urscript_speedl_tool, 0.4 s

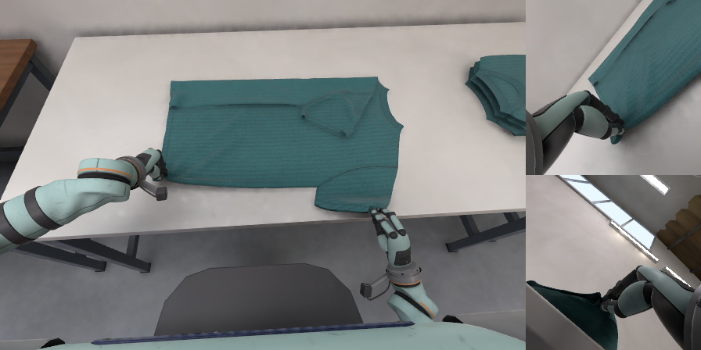R 251 522 186, -25 18 95, -5 -98 18, 0, tips 13 30 105, 18 40 105, 3 37 104. L -243 544 291, 0 100 5, -3 5 -100, 0, tips 13 -33 105, 18 -41 105, 3 -39 104. Base. Head -3 56. Camera 1372, 0 88 47, 100 -1 0

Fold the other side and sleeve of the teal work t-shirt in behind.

speedl(in_tool([-0.012, 0.111, 0.036, 0.24, 0.03, -0.01]), a=5) # right
rq_move(255) # right
set_thumb([0.000, 0.000, 0.000]) # right
set_index([0.000, 0.000, 0.000]) # right
set_middle([0.000, 0.000, 0.000]) # right
speedl(in_tool([-0.002, -0.020, -0.035, 0.10, 0.00, 0.00]), a=5) # left
rq_move(255) # left
set_thumb([0.000, 0.000, 0.000]) # left
set_index([0.000, 0.000, 0.000]) # left
set_middle([0.000, 0.000, 0.000]) # left
set_base([0.000, 0.000, 0.000])
set_head([0.00, 0.00])
